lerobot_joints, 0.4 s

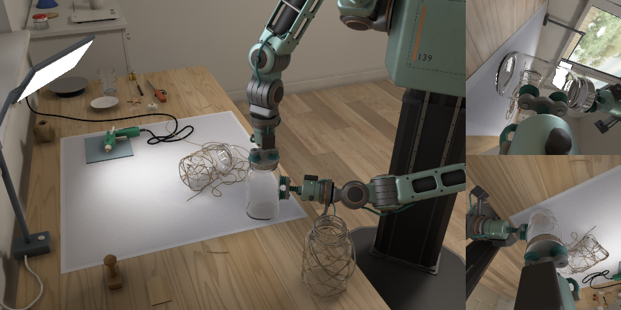R joints 126 -1 -25 117 -22 -11 -47, 448 -351 161, 1 0 -100, 59 -81 0, 0. L joints 37 -9 91 60 -10 -11 133, 432 -315 81, 25 -97 -1, 6 1 100, 0. Torso joints 714. Camera 1340 38 777, -75 -40 -52, -46 89 -2
{"right_j1.pos": 126.1, "right_j2.pos": -0.9, "right_j3.pos": -25.4, "right_j4.pos": 117.2, "right_j5.pos": -21.9, "right_j6.pos": -10.9, "right_j7.pos": -46.6, "right_grip.pos": 0, "left_j1.pos": 37.1, "left_j2.pos": -8.9, "left_j3.pos": 91.1, "left_j4.pos": 60.2, "left_j5.pos": -10.2, "left_j6.pos": -11.1, "left_j7.pos": 133.2, "left_grip.pos": 0, "t1.pos": 713.6}

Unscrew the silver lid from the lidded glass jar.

{"right_j1.pos": 125.6, "right_j2.pos": -1.3, "right_j3.pos": -24.8, "right_j4.pos": 117.2, "right_j5.pos": -21.6, "right_j6.pos": -10.4, "right_j7.pos": -46.0, "right_grip.pos": 0, "left_j1.pos": 37.3, "left_j2.pos": -8.4, "left_j3.pos": 91.0, "left_j4.pos": 60.3, "left_j5.pos": -10.0, "left_j6.pos": -12.0, "left_j7.pos": 133.5, "left_grip.pos": 0, "t1.pos": 713.5}
